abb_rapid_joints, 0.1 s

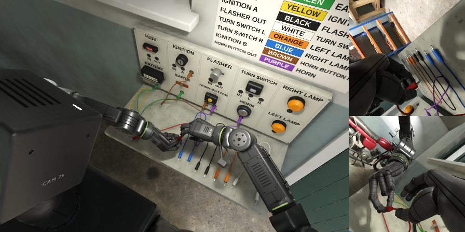R joints 42 51 -58 111 114 -46 -68, 422 -52 166, 7 49 -87, -9 87 48, 21, tips 13 22 105, 20 56 105, 5 57 105, -8 34 55, -18 32 50. L joints 55 46 -93 120 42 -20 -74, 418 -13 106, 77 -48 -42, 61 74 27, 7, tips 13 -29 104, 21 -48 106, 5 -48 105, -9 -36 47, -18 -35 43. Torso joints 765. Base. Camera 79 -193 868, 47 27 -84, 48 -88 -1
T_ROB_R: MoveAbsJ [42.1,50.7,-58.1,110.6,114.0,-46.0,-67.9], vmax, fine, tool0;
T_ROB_R: g_MoveTo 21.5;
T_ROB_R: Set_thumb [12.6,22.3,104.9];
T_ROB_R: Set_index [19.6,56.0,105.3];
T_ROB_R: Set_middle [5.1,56.7,105.4];
T_ROB_R: Set_ring [-8.5,33.8,55.2];
T_ROB_R: Set_little [-18.1,32.5,49.7];
T_ROB_L: MoveAbsJ [55.2,45.8,-92.7,120.0,42.3,-19.5,-73.6], vmax, fine, tool0;
T_ROB_L: g_MoveTo 6.9;
T_ROB_L: Set_thumb [12.6,-28.7,104.3];
T_ROB_L: Set_index [20.6,-48.1,105.8];
T_ROB_L: Set_middle [4.9,-48.2,105.3];
T_ROB_L: Set_ring [-8.9,-35.7,46.8];
T_ROB_L: Set_little [-18.3,-34.9,42.7];
Set_torso [765.2];
Set_base [0.0,0.0,0.0];

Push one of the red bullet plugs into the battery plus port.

T_ROB_R: MoveAbsJ [42.1,50.6,-58.3,110.8,113.5,-45.7,-67.6], vmax, fine, tool0;
T_ROB_R: g_MoveTo 21.8;
T_ROB_R: Set_thumb [12.5,21.5,104.2];
T_ROB_R: Set_index [19.6,55.9,105.3];
T_ROB_R: Set_middle [5.2,57.3,105.8];
T_ROB_R: Set_ring [-8.5,33.9,55.1];
T_ROB_R: Set_little [-17.7,33.2,49.7];
T_ROB_L: MoveAbsJ [56.4,45.6,-93.8,120.3,42.3,-18.8,-75.6], vmax, fine, tool0;
T_ROB_L: g_MoveTo 0.0;
T_ROB_L: Set_thumb [14.4,-41.9,99.8];
T_ROB_L: Set_index [19.1,-41.3,103.5];
T_ROB_L: Set_middle [5.3,-42.6,102.7];
T_ROB_L: Set_ring [-8.6,-35.5,47.0];
T_ROB_L: Set_little [-17.8,-34.4,43.1];
Set_base [0.1,0.0,0.0];
